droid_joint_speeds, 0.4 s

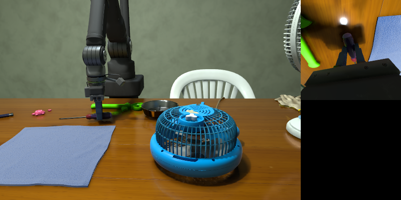R joints -1 40 109 -1 31 77, 447 2 21, 0 -1 -100, 97 24 0, 26. Camera 1200 269 297, -96 -9 -27, -9 100 -2

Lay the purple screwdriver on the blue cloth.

[0.05, 0.08, -0.48, 0.01, 0.40, -0.06, 1.00]
